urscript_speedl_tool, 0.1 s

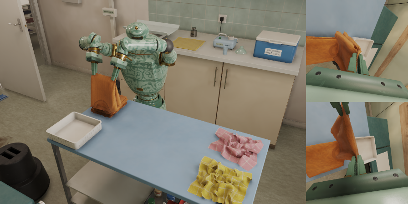R -369 700 1481, 1 82 -58, -38 -53 -76, 5. L -243 708 1420, -34 84 -42, -38 -53 -76, 7. Base. Camera 1001, -1 52 85, 100 2 0

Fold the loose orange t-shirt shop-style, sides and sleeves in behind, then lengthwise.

speedl(in_tool([0.000, 0.000, 0.000, 0.00, 0.00, 0.00]), a=5) # right
rq_move(255) # right
speedl(in_tool([0.000, 0.000, 0.000, 0.00, 0.00, 0.00]), a=5) # left
rq_move(239) # left
set_base([-0.073, -0.131, 0.04])
